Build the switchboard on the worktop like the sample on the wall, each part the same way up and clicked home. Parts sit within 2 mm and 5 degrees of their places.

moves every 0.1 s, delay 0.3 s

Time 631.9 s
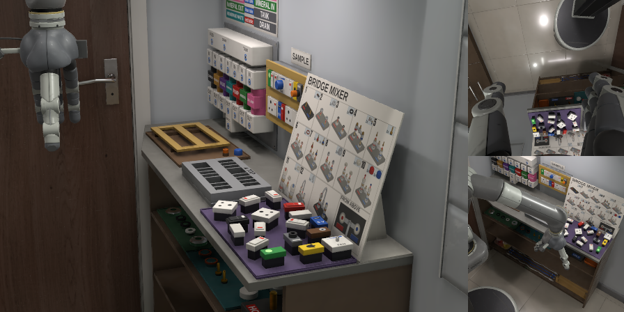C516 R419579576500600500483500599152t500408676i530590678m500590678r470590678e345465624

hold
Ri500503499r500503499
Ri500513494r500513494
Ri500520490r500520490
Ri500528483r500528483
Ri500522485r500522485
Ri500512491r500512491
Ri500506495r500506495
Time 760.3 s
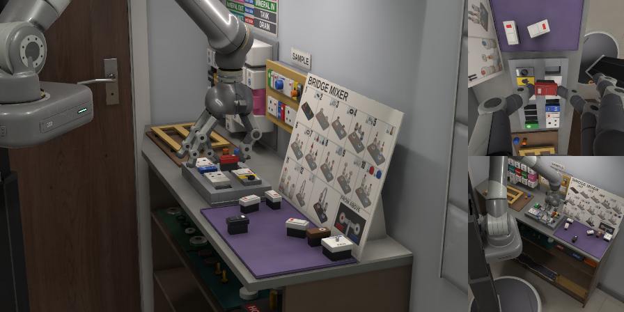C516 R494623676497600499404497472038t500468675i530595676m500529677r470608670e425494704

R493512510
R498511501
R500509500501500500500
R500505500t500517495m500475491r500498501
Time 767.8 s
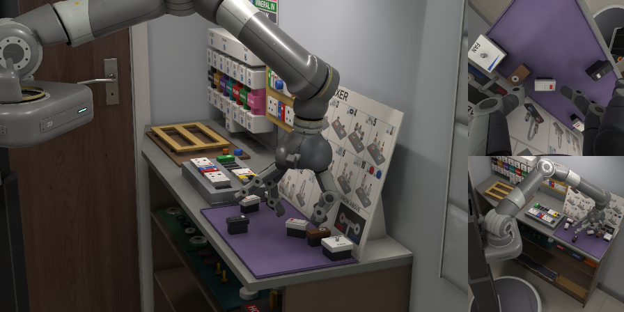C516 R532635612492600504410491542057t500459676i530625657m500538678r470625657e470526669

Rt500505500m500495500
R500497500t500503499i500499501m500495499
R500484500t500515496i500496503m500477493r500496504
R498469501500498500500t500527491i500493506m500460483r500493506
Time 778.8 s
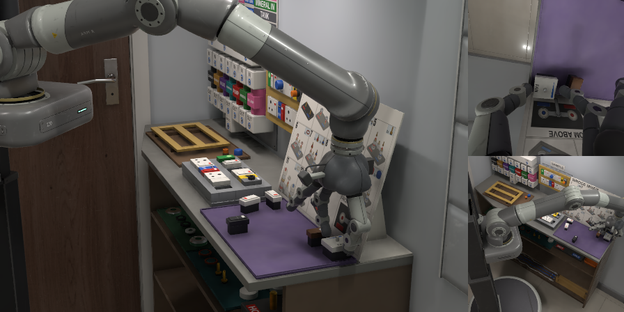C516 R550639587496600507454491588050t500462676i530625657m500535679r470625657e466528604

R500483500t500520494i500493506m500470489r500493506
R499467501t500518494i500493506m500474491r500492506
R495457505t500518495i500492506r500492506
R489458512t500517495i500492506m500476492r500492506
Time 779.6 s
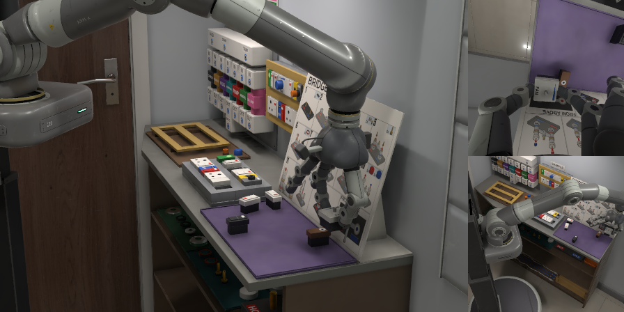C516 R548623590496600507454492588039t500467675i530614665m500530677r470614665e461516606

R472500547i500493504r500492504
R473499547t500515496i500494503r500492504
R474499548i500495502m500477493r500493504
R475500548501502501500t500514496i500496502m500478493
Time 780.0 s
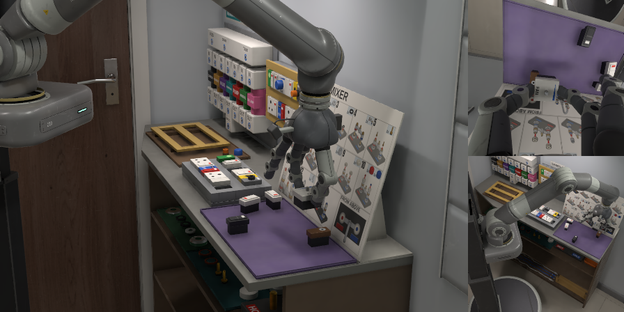C516 R535621609496600507454492588039t500467675i530605672m500530678r470604671e454499612

R476500549501511501500i500496502m500479493
R477500549500521500500i500496501m500480494
R478499550500530500500t500513496e490483534
R479499551501535500500i500499500e490485537
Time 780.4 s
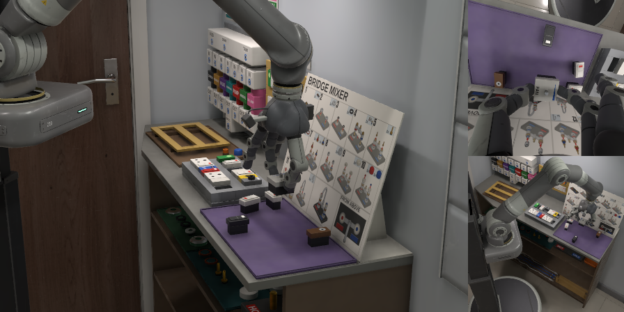C516 R523621629496600507455492589039t500467676i530598675m500530678r470596676e449490620

R481499551501538501500
R482500551500538501500
R482500552500538500500
R483500552500538500500
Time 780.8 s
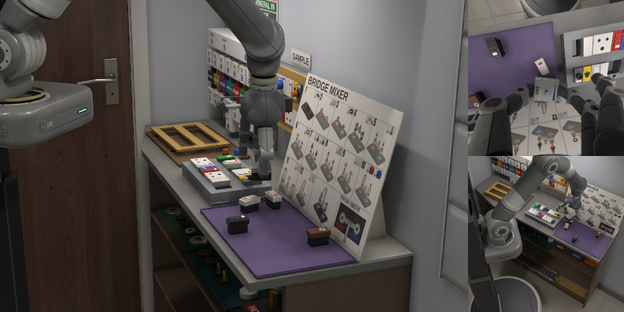C516 R513621652500600508495492600039t500467676i530594676m500530678r470595677e444482634

R485499551500537500500
R487500551500536500500
R490505549500534500500
R493510544500530500500
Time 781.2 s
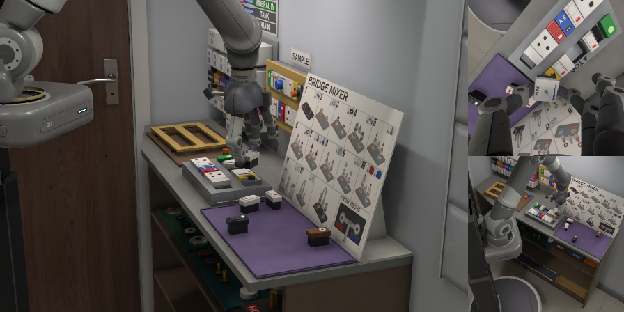C516 R505621674504600507551492586039t500467675i530595676m500530678r470595677e439478652

R496515528501519500500
R499517511501508500500
R500515500
R500510498
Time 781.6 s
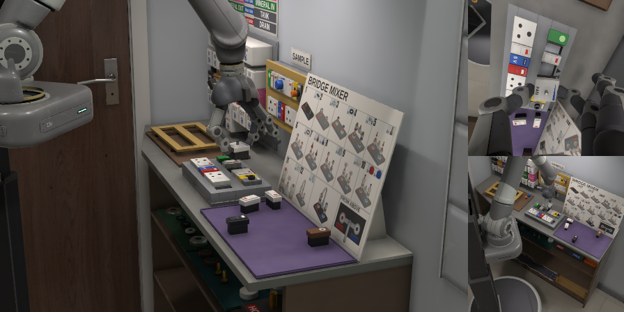C516 R501623695507600504586492550039t500467675i530595676m500530678r470595677e436479669

R499505499
hold
R500500500
hold
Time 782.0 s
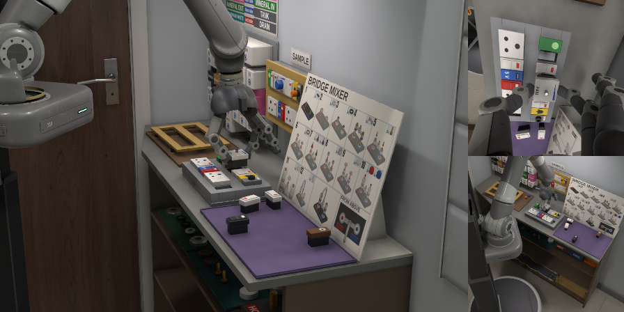C516 R501629698507600504590492543039t500467675i530595676m500530678r470595677e438483673

hold
hold
hold
R500503498500501500500
R500507498500503500500
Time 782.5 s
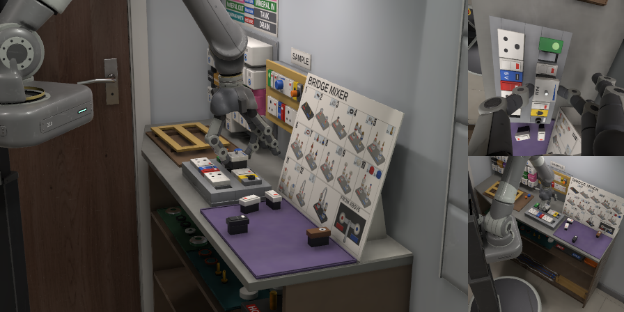C516 R500630698507600504590492543039t500467675i530595676m500530678r470595677e439483673

R500509498
R500509500
R500509500
R500507500
R500504500
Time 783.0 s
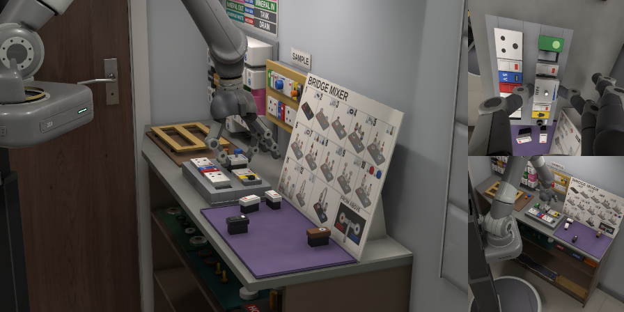C516 R500632698507600504591492541039t500467675i530595676m500530678r470595677e440484673

hold
Rt500515496m500477493
Rt500516495m500476492
Rt500512497m500481495
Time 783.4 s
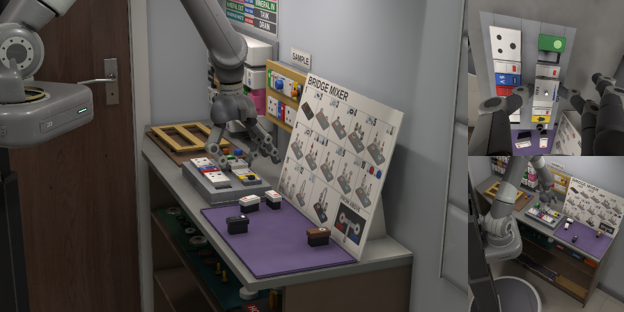C516 R500635698507600504591492541039t500467675i530595676m500530678r470595677e442486674

R500501500t500504499m500494499
R500500500t500499500m500501500
Rt500497500m500502500
R500496500500500500500t500497500m500502499
R500483500498500502500
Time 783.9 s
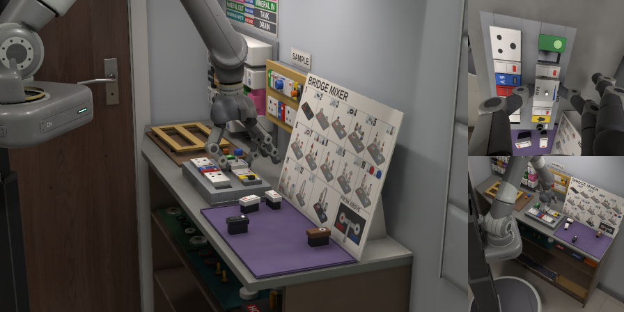C516 R500635698507600504591492541040t500467675i530595676m500531678r470595677e442486674

R501472501497500503500t500498500m500501500
R500479501t500499500i500512494m500502500r500512493
R500493500i500517491r500517491
R500500500500500501500i500517490r500523485
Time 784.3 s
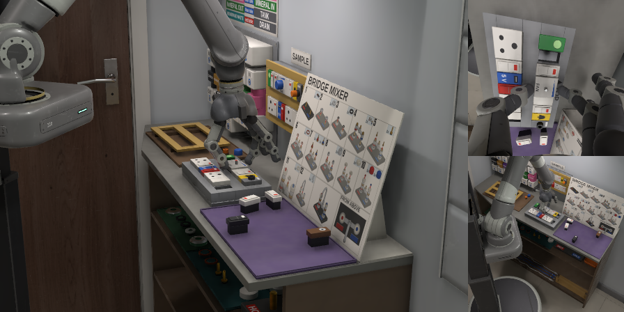C516 R500632698506600503591494541045t500464675i530595676m500533678r470595677e440485674

Rt500499500i500516489r500517488
Ri500513490r500512490
Rt500503501i500511491m500497501r500508493
R501499500m500496501r500505496
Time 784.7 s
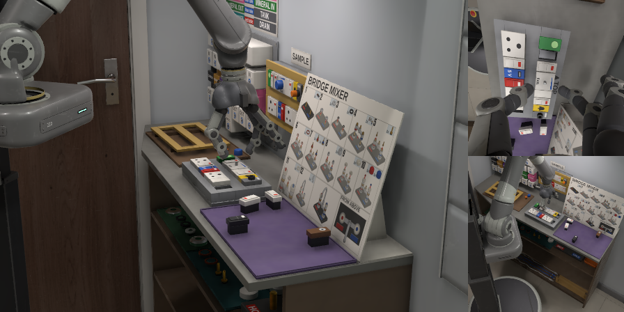C516 R501627698504600501591496541048t500464675i530609668m500535678r470611668e438483674

Rt500504500m500496500
R500500500t500505500i500502499m500494500
R500501500t500505500m500494500
R500502500t500505500m500495500
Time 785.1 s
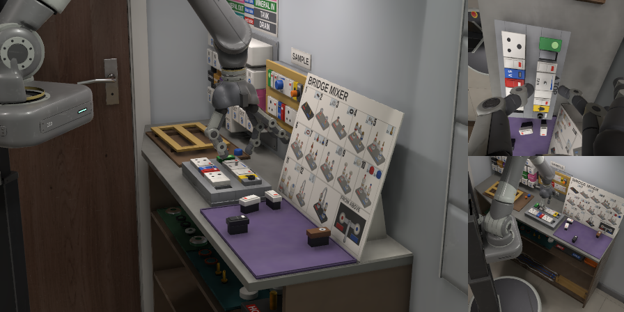C516 R501627698504600501591496541045t500465676i530623658m500533678r470624657e438483674

Rt500505500m500495500
Rt500505500m500494500
Rt500505500
Rt500505500m500494500
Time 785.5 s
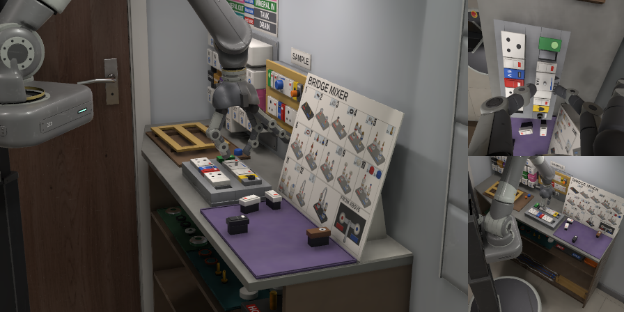C516 R501627698504600501591496541033t500470676i530625656m500527678r470625657e438483674

Rt500505500m500494500
Rt500505500m500494500
Rt500505500m500494500
Rt500505500m500494500
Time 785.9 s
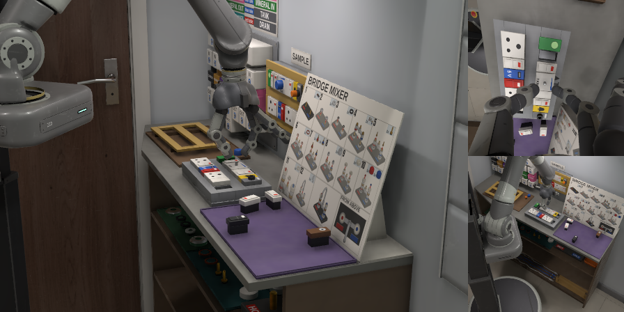C516 R501627698504600501591496541022t500476676i530625657m500521678r470625657e438483674

Rt500505500m500494500
Rt500505500m500494500
Rt500505500m500495499
Rt500505500
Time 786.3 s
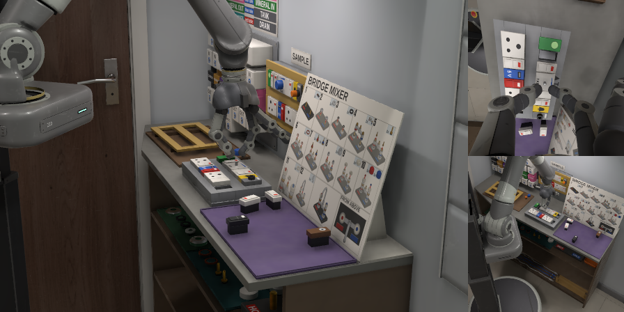C516 R501627698504600501591496541009t500481676i530625657m500514678r470625657e438483674

R499501499t500505500m500498500
R499510499t500505500
R500519500t500508496i500498501m500486494r500497502
R501522500t500504498i500491508m500492497r500493506
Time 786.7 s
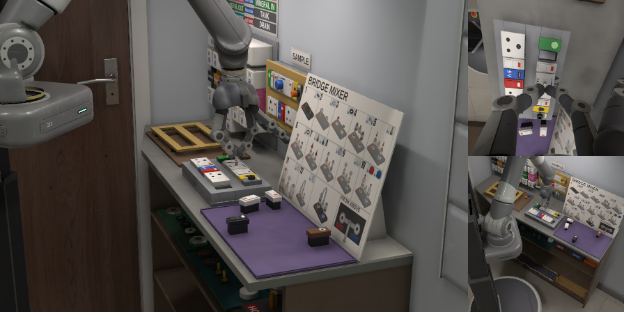C516 R501627698504600501591496541000t500486676i530625657m500508678r470625657e438483674

R500519500i500493506r500493506
R499517500t500504499i500492506m500493498r500494505
Ri500499500r500495504
Ri500504497r500498502
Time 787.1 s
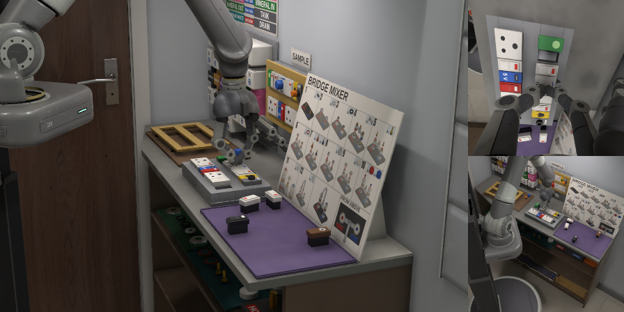C516 R501632698504600501591496541000t500489675i530623658m500506677r470623658e441486675

Rr500500499
R499514500t500503499i500505496m500494498r500501499
R499506500t500501500i500498501m500498500r500500499
R499496500t500499500i500495504m500501500r500500501
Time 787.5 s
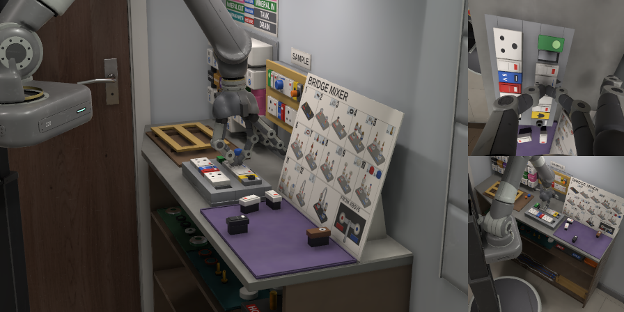C516 R501633698504600502591495541000t500489675i530613667m500506677r470616664e441486675

R499490500t500498500m500502500r500500501
R499485498500499500500t500496500m500504500
R498485490500492500500t500489501i500506495m500512501r500502498
R497489479500483500500t500481501i500508494m500520501r500505496e496489484
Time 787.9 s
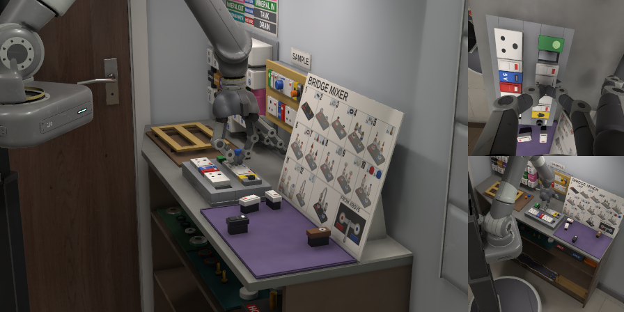C516 R501632698504600501591496541000t500488675i530612667m500507677r470616664e440485675

R500494466500472500500t500475501i500510492m500526501
R504498458500463500500m500521500r500508493
R509500455500460501500i500505496r500505496
R514500455500459501500i500504496r500504496
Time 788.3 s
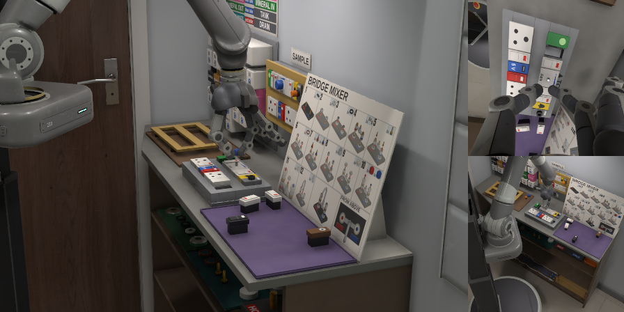C516 R500626694504600502585496553015t500479675i530614666m500518678r470617664e438481670

R519500458500458500500m500502500
R523500459500458500500
R528501462500459500500r500501499
R531503465500461500500
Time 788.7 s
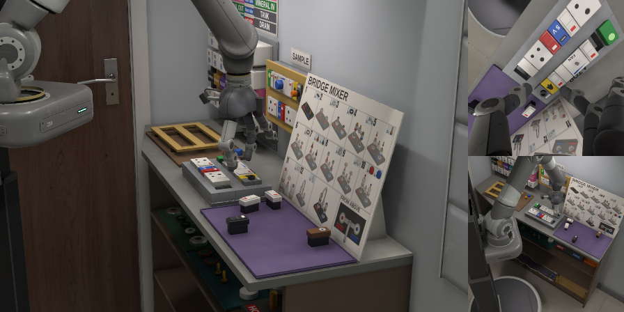C516 R504626675502600503541496591054t500460676i530622659m500538678r470623659e442480653

R528511474500469500500
R522520484500480500500
R512520493500490499500
R503515498
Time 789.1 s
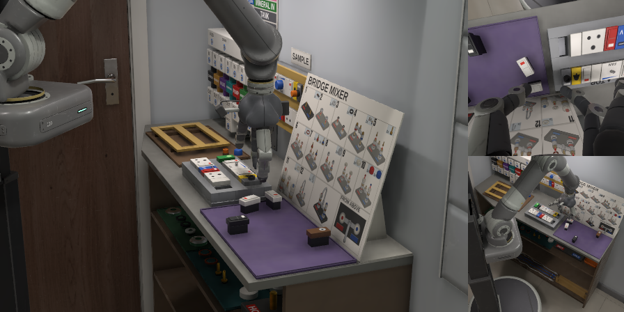C516 R516626658499600504480496598055t500460676i530624657m500538678r470625657e449486637

R499507500
hold
hold
hold
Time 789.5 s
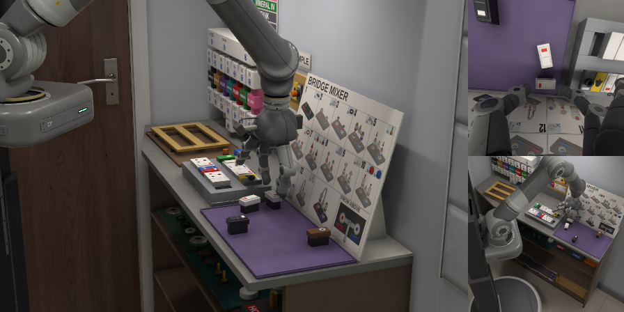C516 R522634654499600504461496592055t500460676i530624657m500538678r470625657e456494633

hold
R500509500t500505500m500495500
R500517500
R500514500500499500500t500505500
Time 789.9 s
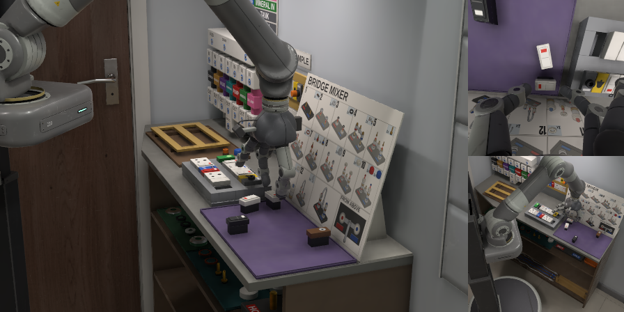C516 R522634654499600504461496592055t500460676i530624657m500538678r470625657e456494633

Rt500505500m500495500
R500499500500500500500t500501500m500499500
R500497500t500510498i500497503m500486497r500497503
R500484500t500523493i500494505m500467488r500493506
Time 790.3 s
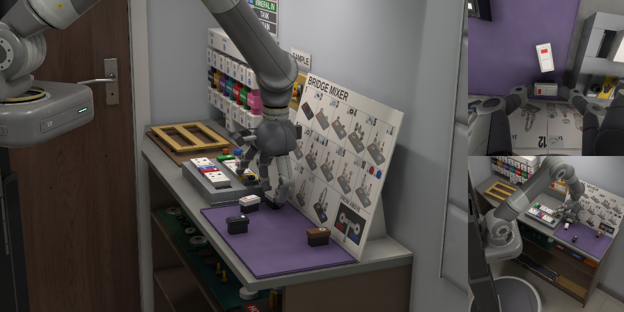C516 R522639654499600504461496592046t500464676i530624657m500534678r470625657e458497633

R498469499500502500500t500534486i500493506m500452476r500493506e485481504
R491462498500510500500t500530488i500492506m500458480r500492506
R484467499500520500500t500526491i500492506m500463485r500492506
R479481498500532500500t500521493i500492506m500468488r500492506
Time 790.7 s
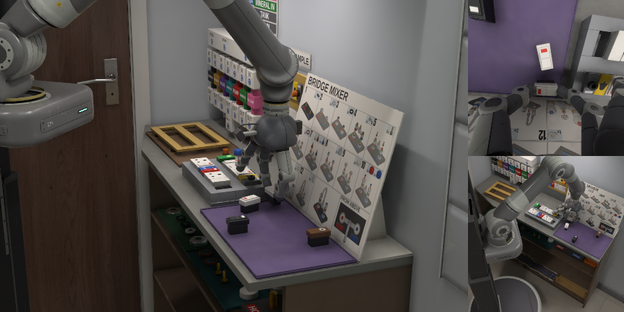C516 R522634654499600504461496592039t500468676i530621660m500530677r470621660e457495633

R475494498500542501500t500519494i500492505m500471490r500492505
R475499499500546501500t500517495i500492505m500473491r500492505
R478500500500546501500t500516496i500492505m500475492r500492505
R479500501500545501500t500515496i500492505m500476492r500492505
